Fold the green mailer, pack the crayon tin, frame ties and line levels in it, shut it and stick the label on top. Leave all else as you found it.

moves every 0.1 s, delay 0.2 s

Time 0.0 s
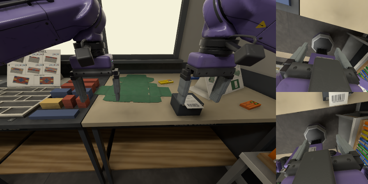C530 R545544309500600500600500508094e601528260 L471546315500600500600500508094e418522258 E495529

hold
R500499500 L500499500
R500496500e500496500 L500496500e500496500
R500491500e500491500 L500491500e500491500
R500486500e500485500 L500486500e500485500
R500480500e500480500 L500480500e499480500
R500475500e500475500 L500475500e500475500
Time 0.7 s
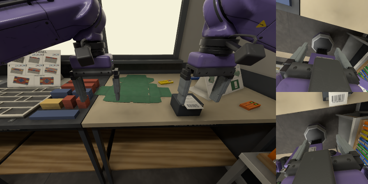C530 R545544309500600500600500508094e600529260 L471545315500600500600500508094e418523258 E495529

R500470500e499471500 L500470500e501472500
R500466500e497468498 L500466500e503469499
R500466499e497468498 L500466499e503469499
R500466499e497468498 L500466499e503469499
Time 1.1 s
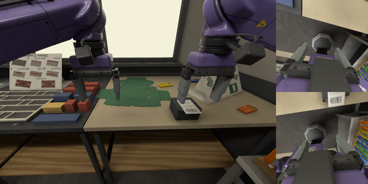C530 R545543309500600500600500508094e600529260 L471545315500600500600500508094e418523258 E495529

R500468499e499470499 L500469500e501470499
R500469500e499470500 L500470500e501470500
R500472500e501471501 L500472500e499471500
R500472500e501471500 L500471500e499471500
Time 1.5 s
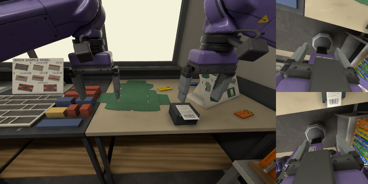C530 R545542309500600500600500508094e599529260 L471544315500600500600500508094e419523258 E495529

R500471500e500471500 L500470500e500471500
R500471500e500471500 L500471500e500471500
R500471500e500471500 L500472500e500471500
R500471500e500471500 L500471500e500471500
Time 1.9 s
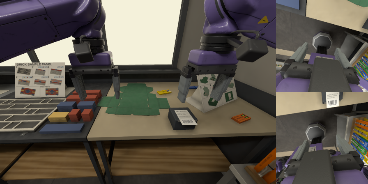C530 R545542309500600500600500508094e600529260 L472544315500600500600500508094e419523258 E495529

R500471500e500471500 L500471500e500471500
R500472500e500472500 L500471500e499471500
R500471500e500471500 L500471500e500471500
R500471500e500471500 L500471500e499471500
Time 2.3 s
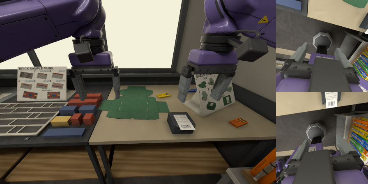C530 R545542309500600500600500508094e599529260 L472544315500600500600500508094e419523258 E495529

R500470500e500470500 L500470500e500471500
R500469500e499470500 L500470500e500470500
R500471500e500471501 L500471500e499471500
R500471500e500471500 L500471500e499471500
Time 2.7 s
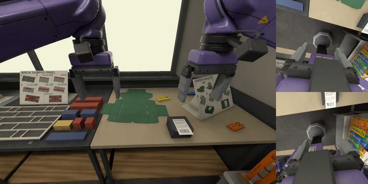C530 R545542309500600500600500508094e599529260 L472544315500600500600500508094e419523258 E495529

R500472500e501472500 L500472500e499471500
R500470500e500471500 L500470500e500471499
R500471499e500471500 L500471499e500471499
R500471499e500471500 L500471499e500471499
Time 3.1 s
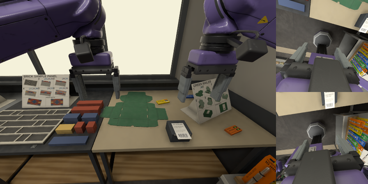C530 R545542309500600500600500508094e599529260 L472544315500600500600500508094e419523258 E495529

R500472499e500472500 L500472500e499471500
R500471500e500471500 L499471500e500471500
R500471500e500471500 L499471500e500471500
R500472500e500472501 L500472500e499472500
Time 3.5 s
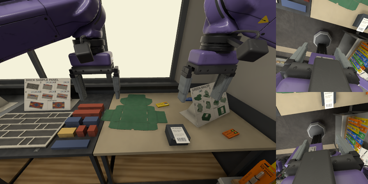C530 R545542309500600500600500508094e599529260 L472544315500600500600500508094e419523258 E495529

R499474500e502473502 L500475500e498473501
R500479500e504476503 L500479500e496475502
R500484500e503482502 L500484500e496480501
R500490500e502488502 L500489500e498487501
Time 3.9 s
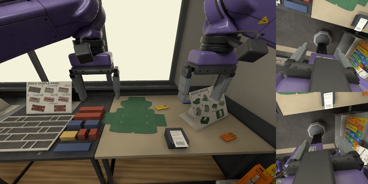C530 R545543309500600500600500508094e600529260 L471544315500600500600500508094e419523258 E495529

hold
hold
hold
hold
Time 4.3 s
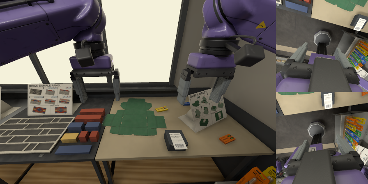C530 R545544309500600500600500508094e601529260 L471546315500600500600500508094e418522258 E495529

B503500499
B512500498
B526500496
B539500493
B550500491
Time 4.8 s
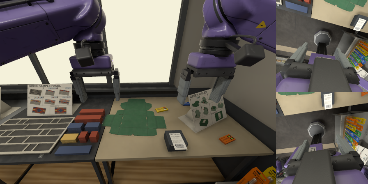C530 R545544309500600500600500508094e600529262 L471545315500600500600500508094e418523260 E495529

B558499490
B563499489
B565499489
B564499490
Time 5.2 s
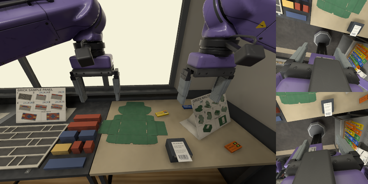C530 R545544309500600500600500508094e601529260 L471546315500600500600500508094e418522258 E495529

B559499490
R500500500 B551500492
B541500494
B528500495
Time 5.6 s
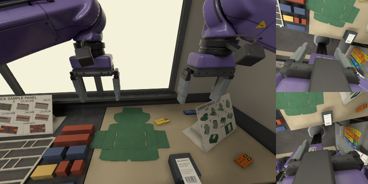C530 R545544309500600500600500508094e601528260 L471546315500600500600500508094e418522258 E495529

B514500497
hold
hold
L500499497
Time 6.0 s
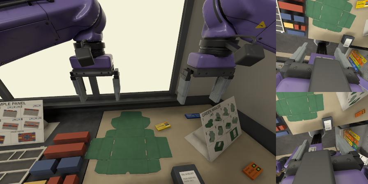C530 R545544309500600499600500508094e601528259 L471546315500600499600500508094e418522257 E495529

hold
hold
hold
R498503501499500501500
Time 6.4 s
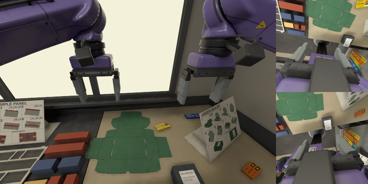C530 R545544309500600500600500508094e601529261 L472546315500600500600500508094e418522259 E495529

R493508504497500502500
R486518510495501505500e498506514
R478529519492501508500e496509522
R470540526490502511500e496514529
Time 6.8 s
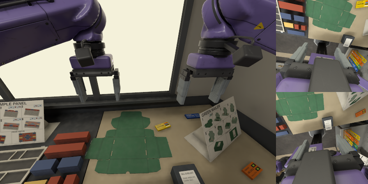C530 R544545310499600499600501508094e601529261 L471546315500600500600500508094e418522259 E495529

R462551533489503514500e494519537
R455561538489503517500
R450571543490504519500
R446580548493504521500
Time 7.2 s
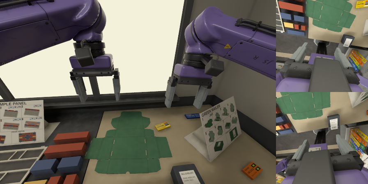C530 R537555316489599489599511506094e599532269 L471546315500600500600500508094e418522258 E495529

R444587551496505523500
R445592551500505523500e495550542
R447593549503505523500e496554538
R451592544506505522500e496555533
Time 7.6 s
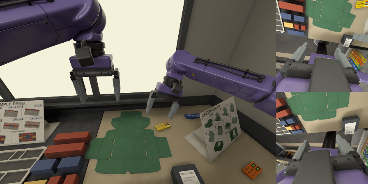C530 R521578330469593480595532500094e597543283 L472546315500600500600500508094e418522258 E495529

R457588539509505520500e497555527
R463581533510505518500e499552520
R470571527511505516500e500547515
R476559521510504513500e500539510
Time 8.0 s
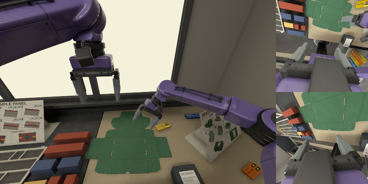C530 R505607345448584485585552497094e594559295 L471546315500600500600500508094e418522258 E495529

R482546515509503510500e499530507
R488532510507502507500e500522504
R493519505e500512502
Re502507500
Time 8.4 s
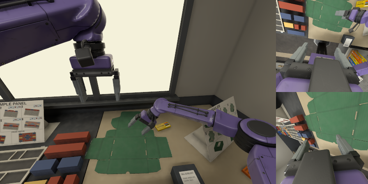C530 R497627352436576495576564499094e594572299 L471546315500600500600500508094e418522258 E495529

hold
hold
hold
hold
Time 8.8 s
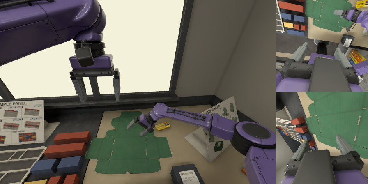C530 R495632354433574499574567501094e594576300 L471546315500600500600500508094e418522258 E495529

hold
L500502504
L499508513500500499500
L498517527500501497500
R500500501 L496529542500501495500
L493541556501501494500e494529537
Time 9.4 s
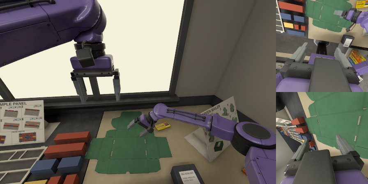C530 R495632354433574499574567501094e594576300 L471546316500600500600500508094e418523259 E495529

L490555568502501494500e493538544
L486568577503501494500e492547548
L481582581504501494500e491554548
L477594582505501495500e491560546
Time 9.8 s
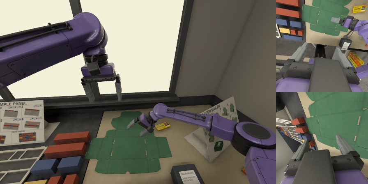C530 R495632354433574499574567501094e594576300 L470557331505600500600495507094e417530269 E495529

L472604578506501497500e491565541
L468610571506502499500e492567535
L466611560506502501500e492567528
L465606548506502502500e492562521
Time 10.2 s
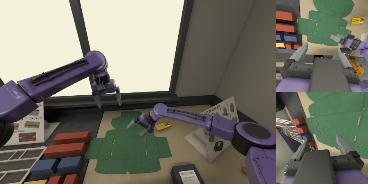C530 R495631354433574499574567501094e594576300 L464583356511599503599489505094e415547284 E495529

L467596536505502503500e493556514
L471580525505502504500e494546510
L478560516504502504500
L485538509
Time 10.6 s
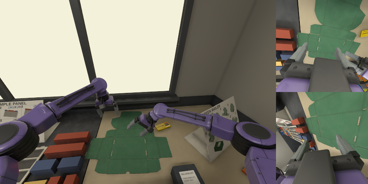C530 R495632354433574499574567501094e594576299 L454617372510599507599490503094e414567292 E495529

L493520504
L497508502
hold
hold
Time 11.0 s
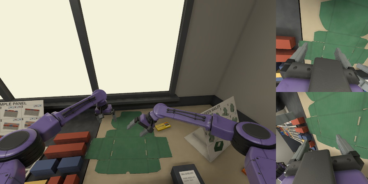C530 R495632354433574499574567501094e594576300 L448632377507599510600493501094e413575293 E495529

hold
E502506
E508526
E517554
E524576
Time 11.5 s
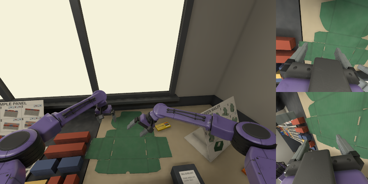C530 R495632354433574499574567501094e594576300 L448633377507599511600493500094e413575293 E495529

E525578
E518556
hold
hold
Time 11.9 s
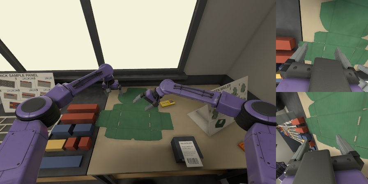C545 R505626355433574505574567495094e600570293 L460627382508599510599493492094e419569302 E500544

hold
hold
hold
hold
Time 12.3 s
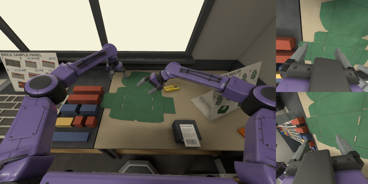C551 R510623356433574507574567492094e602567291 L466624385508599510599493489094e421567305 E502550

R500516499500500500460 L500516499
R500533499500500500460 L500533499500500501500
R500547499500500500460 L500548499e500521501
R500553499500500500460 L500554499e501526502
R501555499500500500460 L500555499500500501500
R500553498500500500478 L500553498
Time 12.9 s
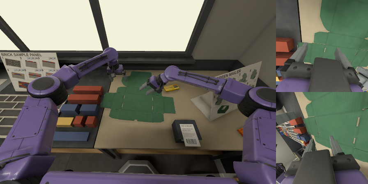C551 R510630356433574507574567492052e601570292 L466632385507599510599494489094e421570306 E502550

R500547498 L500547498
R501539499e495523502 L500539499
R501530500 L500529500
R500521500 L500521500
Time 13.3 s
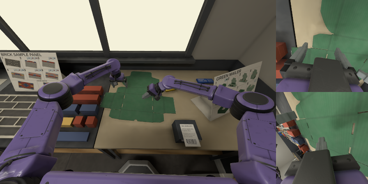C551 R510647356433574507574567492000e599578293 L466648384507599509599494489094e423578306 E502550

R500516500 L500516500
R500513500 L500513499
R500510500 L500509500
hold
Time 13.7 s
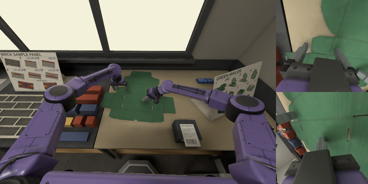C551 R510655356433574507574567492000e598583294 L466656384506599510599495489094e424581306 E502550

hold
hold
R500507500 L501504500
R500508500 L502502499
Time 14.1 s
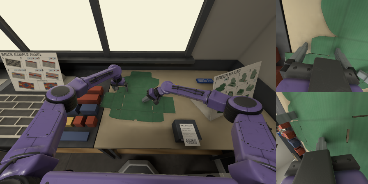C551 R510656357433574507573568493000e598584295 L466657385505599510599496489094e425582307 E502550

L505501499
L508501499
L511501499
L511501500
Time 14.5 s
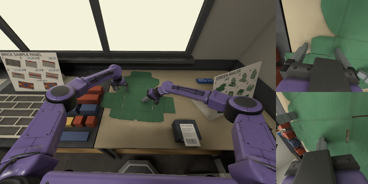C551 R510656356433574507573568493000e598584294 L466657384505599510599496489094e425582307 E502550

hold
L504501501500500500500
L505497501500500503500
L506493501501499508500
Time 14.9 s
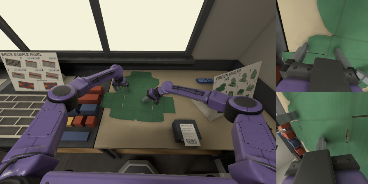C551 R510656356433574507573568493000e598584294 L469657384505599510599496489094e427581308 E502550

L507489501501498514500e521493503
L509486501502498518500e529493504
L512486501502498520500
L514486500502498519500
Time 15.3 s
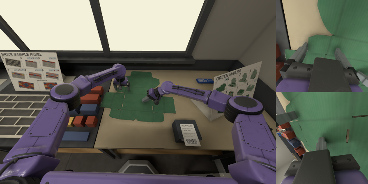C551 R510656356433574507573567493000e598584294 L469655384495599511599506490094e430580308 E502550

L513489500501498513500
L510493500500499505500
L500497501499500494500
L490501501498501484500
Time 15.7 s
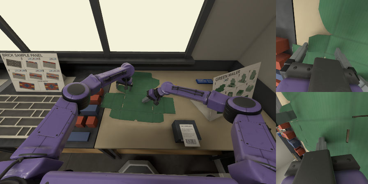C551 R510657356433574507573567492000e598585294 L472651384476596513596526492094e440579309 E502550

L485506501498502477500
L485511502498502474500
L489514501498503473500
L494514501497503475500
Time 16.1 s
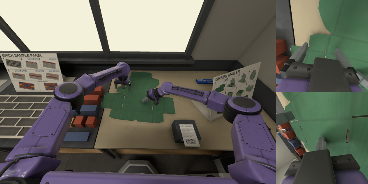C551 R510657356433574507573568493000e598585294 L469652384490599512599511491094e434579309 E502550

L497511501498502481500e476516493
hold
hold
hold
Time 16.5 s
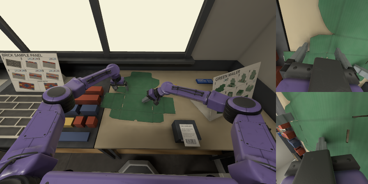C551 R510657356433574507573568493000e598584294 L467655384515598509598486488094e422582307 E502550

hold
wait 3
L500503502
hold
hold
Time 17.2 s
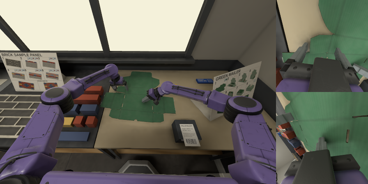C551 R510656356433574507573568493000e598584294 L467655384518598509598483488094e421583306 E502550

hold
hold
L504498501499501492500
L507493501498502484500
L506488500497502479500
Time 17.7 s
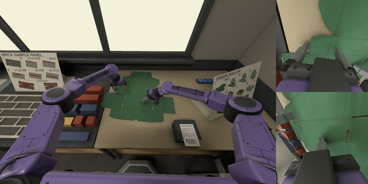C551 R510656356433574507573568493000e598584294 L467655384518598509598483488094e421583306 E502550

L504482501498502478500
L507476500498502483500
L512472500
L522470499
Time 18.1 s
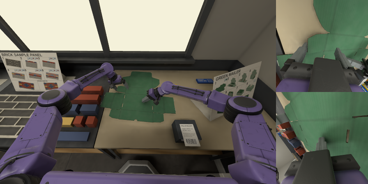C551 R510656356433574507573568493000e598584294 L469651384537593506592464487094e418585305 E502550

L529472499500500499472e507489504
L532480498e510494504
L533490498500500500460e514498505
L533504499500500500471
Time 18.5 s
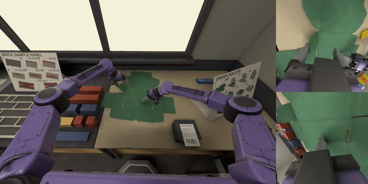C551 R510656357433574507573568493000e598584294 L475642383543590505590458486068e417582305 E502550

L533517499500500500491
L533530499
L530538499
L521534499
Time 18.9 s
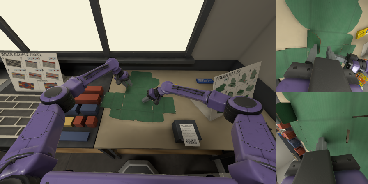C551 R510656357433574507573568493000e598584294 L486643382543590505590458486033e422582307 E502550

L512524500
L505514501
L501505501
L491486502500500504500
